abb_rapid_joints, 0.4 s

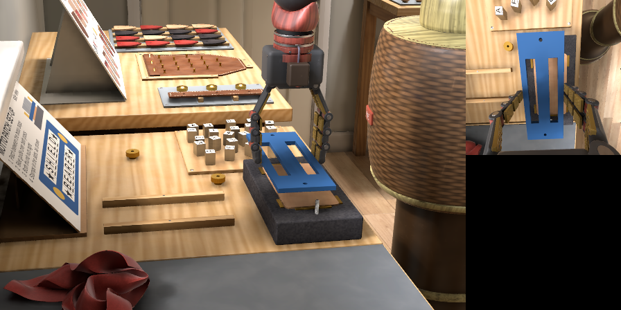R joints -43 20 36 99 0 25 -56, 404 345 94, 1 0 -100, -99 -16 -1, 91. Torso joints 261. Camera 527 1555 555, -2 -93 -36, -100 2 1
MoveAbsJ [-42.8,19.8,35.7,98.5,-0.4,25.5,-55.9], vmax, fine, tool0;
g_MoveTo 91.4;
Set_torso [260.6];

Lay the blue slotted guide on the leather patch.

MoveAbsJ [-44.0,19.8,37.0,99.8,0.1,23.2,-55.2], vmax, fine, tool0;
g_MoveTo 83.8;
